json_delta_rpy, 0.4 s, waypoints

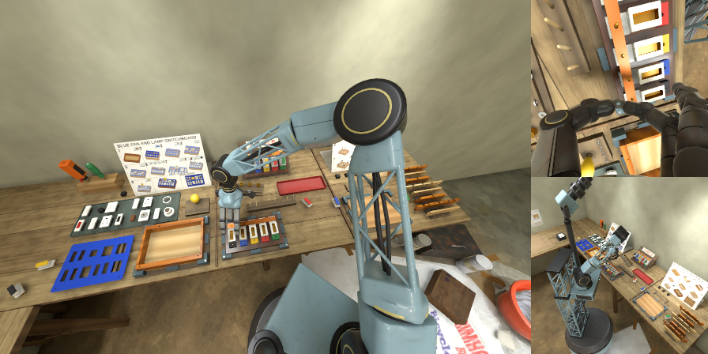R 227 583 102, -11 -10 -99, -87 -47 14, 11, tips 0 -19 158, 30 95 176, 0 15 160, -30 95 177. Base. Head 35 52. Camera 2 253 863, 50 35 -79, 58 -82 0

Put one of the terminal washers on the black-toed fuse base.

{"arm": {"position": {"x": -41.7, "y": -4.6, "z": -19.8}, "rotation": {"roll": 0.7, "pitch": 2.9, "yaw": 15.7}, "grip": 0.00, "thumb": {"thumb_x": 0.0, "thumb_y": 3.6, "thumb_z": -1.9}, "index": {"index_x": 0.0, "index_y": -0.1, "index_z": 0.1}, "middle": {"middle_x": 0.0, "middle_y": -5.3, "middle_z": -2.4}, "ring": {"ring_x": 0.0, "ring_y": -0.2, "ring_z": 0.1}}, "head": {"pan": -0.2, "tilt": 0.0}}
